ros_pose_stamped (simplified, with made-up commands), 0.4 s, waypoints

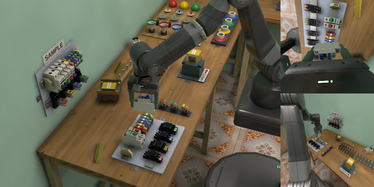R 481 351 159, 0 -1 -100, 97 23 0, 79. Base. Camera 48 1303 1058, 33 -70 -63, -92 -40 -3
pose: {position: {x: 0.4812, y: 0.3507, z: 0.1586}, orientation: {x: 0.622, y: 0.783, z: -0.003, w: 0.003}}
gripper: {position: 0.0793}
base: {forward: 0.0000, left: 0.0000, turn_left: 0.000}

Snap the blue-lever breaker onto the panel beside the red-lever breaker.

pose: {position: {x: 0.4966, y: 0.3936, z: 0.1272}, orientation: {x: 0.710, y: 0.704, z: -0.004, w: 0.004}}
gripper: {position: 0.0693}
base: {forward: 0.0000, left: 0.0001, turn_left: 0.000}
